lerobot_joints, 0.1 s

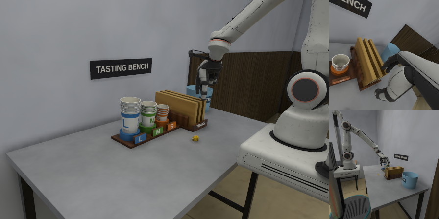R joints 7 -2 133 -66 34 79, 528 -139 1003, 2 -3 -100, 66 -75 3, 76, tips 21 18 177, 34 115 178, 9 115 178, -14 57 94, -31 56 84. Torso joints 559. Base. Camera -41 828 1271, 61 -73 -31, -75 -65 7
{"j1.pos": 7.4, "j2.pos": -1.7, "j3.pos": 133.4, "j4.pos": -66.0, "j5.pos": 34.3, "j6.pos": 79.1, "grip.pos": 56, "thumb_x.pos": 21.0, "thumb_y.pos": 18.1, "thumb_z.pos": 176.9, "index_x.pos": 34.1, "index_y.pos": 115.3, "index_z.pos": 177.5, "middle_x.pos": 8.7, "middle_y.pos": 115.1, "middle_z.pos": 178.1, "ring_x.pos": -13.9, "ring_y.pos": 56.7, "ring_z.pos": 94.0, "little_x.pos": -30.6, "little_y.pos": 55.9, "little_z.pos": 84.1, "t1.pos": 558.5, "forward.pos": 0.0, "left.pos": 0.0, "turn_left.pos": 0.0}

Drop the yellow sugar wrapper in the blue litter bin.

{"j1.pos": -0.9, "j2.pos": -4.9, "j3.pos": 137.3, "j4.pos": -67.0, "j5.pos": 42.8, "j6.pos": 85.0, "grip.pos": 56, "thumb_x.pos": 21.1, "thumb_y.pos": 17.4, "thumb_z.pos": 176.7, "index_x.pos": 34.0, "index_y.pos": 115.4, "index_z.pos": 177.5, "middle_x.pos": 8.5, "middle_y.pos": 114.7, "middle_z.pos": 177.3, "ring_x.pos": -14.0, "ring_y.pos": 56.7, "ring_z.pos": 94.1, "little_x.pos": -30.5, "little_y.pos": 56.0, "little_z.pos": 83.6, "t1.pos": 558.5, "forward.pos": 0.1, "left.pos": 0.1, "turn_left.pos": 0.0}
